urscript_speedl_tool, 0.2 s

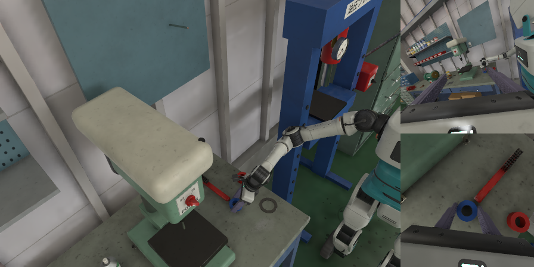R 43 1231 801, -41 91 8, 20 0 98, 61. L 789 771 290, -91 7 40, 40 23 89, 128. Camera 2107, -7 69 72, 100 10 0

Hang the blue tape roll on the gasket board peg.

speedl(in_tool([0.078, -0.013, -0.116, 0.00, 0.00, 0.00]), a=5) # right
rq_move(154) # right
speedl(in_tool([0.000, 0.000, 0.000, 0.00, 0.00, 0.00]), a=5) # left
rq_move(0) # left
